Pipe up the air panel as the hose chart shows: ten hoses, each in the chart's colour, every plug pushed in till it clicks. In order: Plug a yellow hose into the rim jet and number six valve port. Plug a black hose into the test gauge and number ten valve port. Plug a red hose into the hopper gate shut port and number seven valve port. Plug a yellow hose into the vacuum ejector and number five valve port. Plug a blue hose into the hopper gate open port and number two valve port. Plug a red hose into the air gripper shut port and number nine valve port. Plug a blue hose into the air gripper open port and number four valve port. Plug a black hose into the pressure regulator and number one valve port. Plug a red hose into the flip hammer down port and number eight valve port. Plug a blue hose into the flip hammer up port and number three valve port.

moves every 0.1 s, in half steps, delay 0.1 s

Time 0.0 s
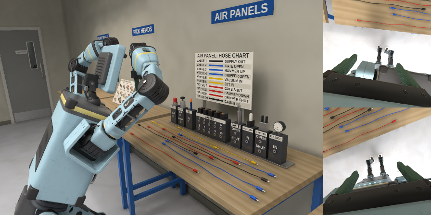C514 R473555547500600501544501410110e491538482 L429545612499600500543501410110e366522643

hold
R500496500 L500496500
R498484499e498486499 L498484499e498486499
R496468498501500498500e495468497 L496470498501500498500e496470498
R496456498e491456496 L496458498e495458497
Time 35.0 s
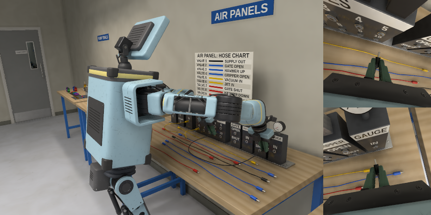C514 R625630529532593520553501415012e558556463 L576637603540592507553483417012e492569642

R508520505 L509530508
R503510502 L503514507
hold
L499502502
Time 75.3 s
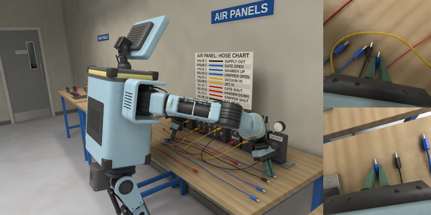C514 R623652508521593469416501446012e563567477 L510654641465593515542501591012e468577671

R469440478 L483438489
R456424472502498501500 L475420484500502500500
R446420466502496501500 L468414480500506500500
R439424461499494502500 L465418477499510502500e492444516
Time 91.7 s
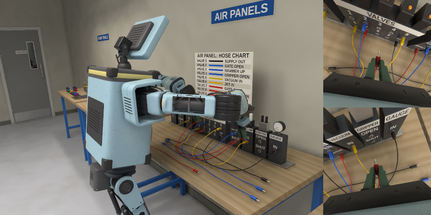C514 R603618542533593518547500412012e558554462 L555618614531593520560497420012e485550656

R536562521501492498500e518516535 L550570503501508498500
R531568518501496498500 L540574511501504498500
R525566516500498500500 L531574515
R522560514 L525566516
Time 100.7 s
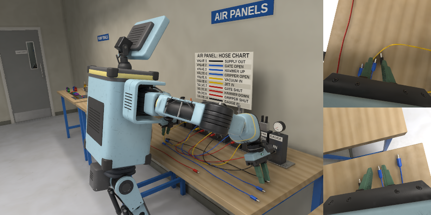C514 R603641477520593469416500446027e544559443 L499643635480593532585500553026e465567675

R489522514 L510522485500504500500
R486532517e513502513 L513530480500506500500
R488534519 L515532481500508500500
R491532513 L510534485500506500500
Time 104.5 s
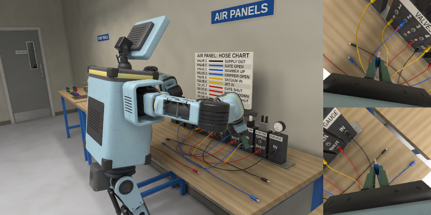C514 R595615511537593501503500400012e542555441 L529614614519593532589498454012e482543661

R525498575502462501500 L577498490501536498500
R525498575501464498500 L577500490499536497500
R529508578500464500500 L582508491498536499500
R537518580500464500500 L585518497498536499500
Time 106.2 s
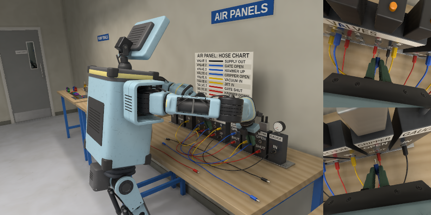C514 R615628549531593521555500416012e563559472 L571630616533593518554497416012e491558647

R510500499 L504500509
R520498498 L508500517
R523498501 L509500520
R519500503 L509500515
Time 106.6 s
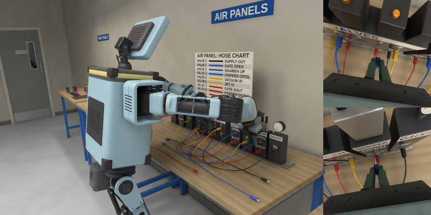C514 R618628549531593521555500416012e563560473 L572630618533593518554497416012e491558647

R516500505 L511498512
R513500506 L512498508
R510500506 L510500506
R508500505 L508500505
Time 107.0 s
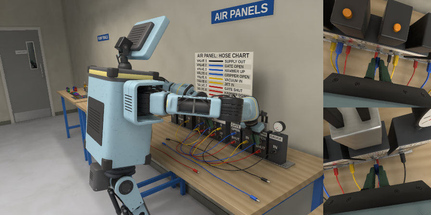C514 R622628550531593521555500416012e564560475 L575630621533593518554497416012e491558647

R508500505 L507500504
R508500505 L507500504
L507500504
hold
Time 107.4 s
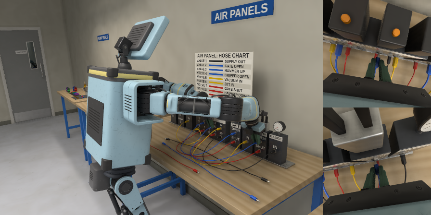C514 R622628551531593520555500416012e564560477 L576630621533593518554497416012e492559646

hold
R512500508 L510500506
R517500511 L517500511
R519500512 L519500512
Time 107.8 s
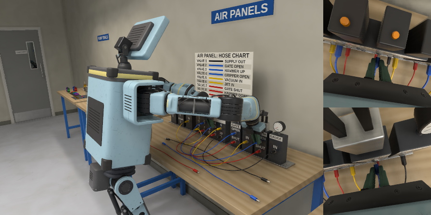C514 R623628552531593520555500416012e564560478 L577630622532593518554497416012e492559645

R520500513 L520500513
R522500514 L522500514
R520500513 L520500513
hold
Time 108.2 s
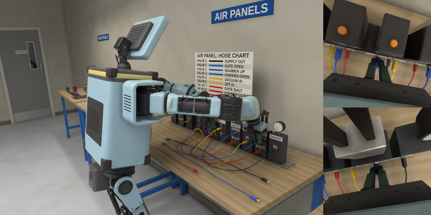C514 R625628552530593520555500416012e565561480 L578630623531593517554497416012e493560643

L517500511
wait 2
R510500506e499492497 L510500506
R502500501 L503500502
R498500499 L500500500
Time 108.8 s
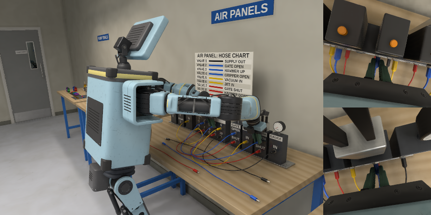C514 R625628552530593520555500416012e565560480 L578630623532593517554497416012e493560644

R497500498 L498500499
L498500499
hold
hold
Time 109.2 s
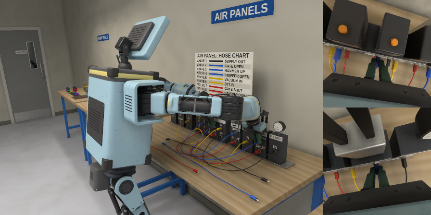C514 R625628552531593521555500416012e565559479 L578630623533593518554497416012e492559645

hold
R497500498500500500514 L498500499500500500514
hold
hold
hold
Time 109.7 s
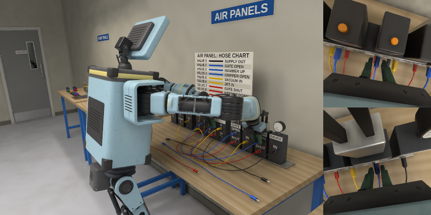C514 R624628552532593521555500416026e565560478 L578630623533593518554497416026e492559645

R498498499 L498498499
R490486494 L490486494
R481470485500502500500 L477470488
R469454471500508500500 L458456485500492500500
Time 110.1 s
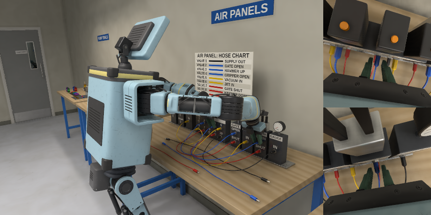C514 R623627551531593521555500416026e564559477 L577629622533593518554497416026e492559646

R459450460500514500500 L442452487500484500500
R467466455500520500500 L441464496500474500500
R480486457500526500500 L446484506500466500500
R490498460499528502500 L453498515501464503500
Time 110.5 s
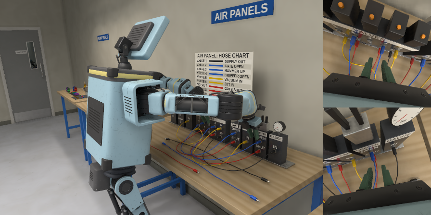C514 R616618543534592518546500411026e561555467 L566620620531592521563496423026e488551652

R493498462499528502500 L456500517501464503500
R494500465500530500500 L454502516500464500500
R494502465500530500500 L453504515500464500500
R495504463500528500500 L454506516499464502500
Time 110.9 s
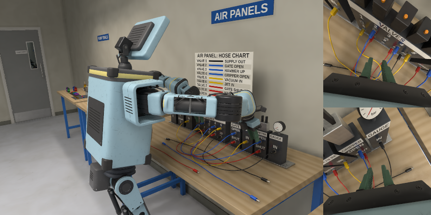C514 R614618535536593510526501403026e558555462 L556620623524593529582497443026e486549656

R498504466498528499500 L455506514501464503500
R498504466498530499500 L455508514502464501500
R498504466500530500500 L455510514500464500500
R500506467500528500500 L455512514499464502500
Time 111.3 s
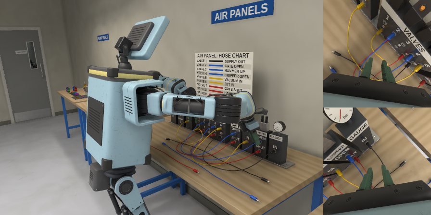C514 R613619527538593502504500400026e557556459 L546621626514593535594498467026e484550658

R500508469500528500500 L454512516499464502500
R502508468500530500500e498494496 L454512516500464500500
R502508468499530502500 L457512515502464501500
R503506469500528500500 L455514514501464503500
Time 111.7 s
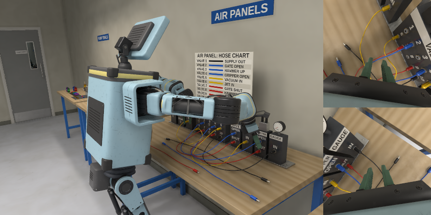C514 R613620520537593494482501402026e556555458 L536624629504593537600498494026e481551662

R503508469500528500500 L455514514499464502500
R503508469498528499500 L454514516500464500500
R502508471498528499500 L454514516500464500500
R502508471500530500500 L455514514499466502500
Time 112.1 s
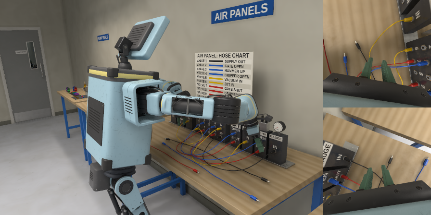C514 R614622513535593486461500408026e555556457 L526627633493593537598498521026e478554666

R502508468500530500500 L455514514499464502500e479506518
R503508469500528500500 L455514514500464500500
R503510469500528500500 L455514514500464500500
R500514469499528502500 L455518514499464502500
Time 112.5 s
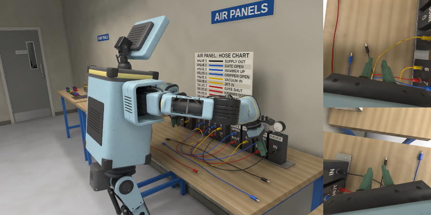C514 R614624507531593479442501419026e555556457 L516630636484593533588499547026e473556670

R500518469500528500500 L456520517499464502500
R502530471500528500500 L457526515500466500500
R502542468498528499500 L456532513500466500500
R500550474498524499500 L462536511499470502500
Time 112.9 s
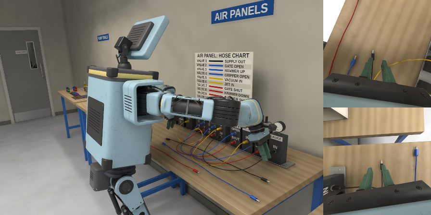C514 R615628500525593473425500433026e555558457 L506634639475593527573500569026e467559675

R500554481500518500500 L472534511499476502500
R500544486500512500500 L481528507500484500500
R499528490500508500500 L491518504500492500500
R499514497 L494510501
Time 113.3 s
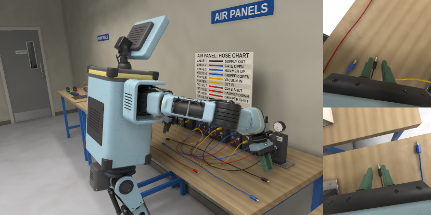C514 R615639495520593469417500445026e555561458 L500641641470593522558500581026e463564678

R500506500
L500500500
hold
hold
R496510507500500500497 L508510495500502500497
